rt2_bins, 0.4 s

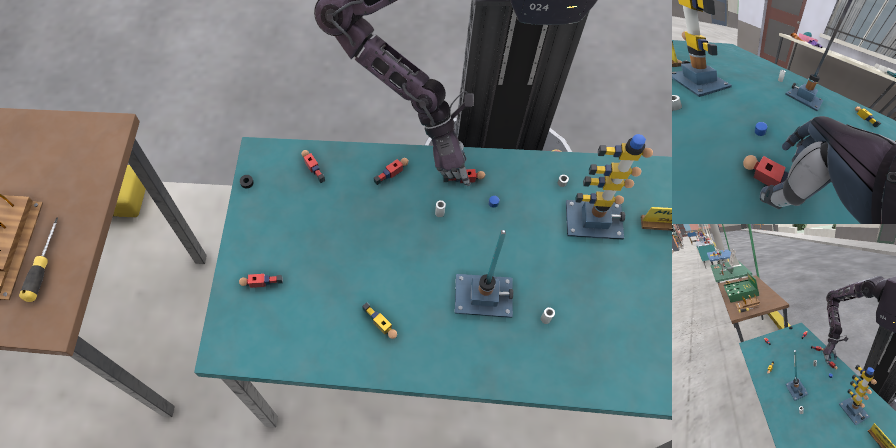R 296 -148 43, -5 38 -92, 99 12 0, 35, tips 13 6 105, 13 72 105, 5 36 62, -8 34 55, -18 33 50. Base. Camera 1122 -274 1394, -45 -11 -89, -7 99 -8

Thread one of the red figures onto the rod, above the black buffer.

0 128 132 110 128 128 126 207 128 139 128 128 116 128 128 128 128 128 128 128 128 128 128 128 128 128
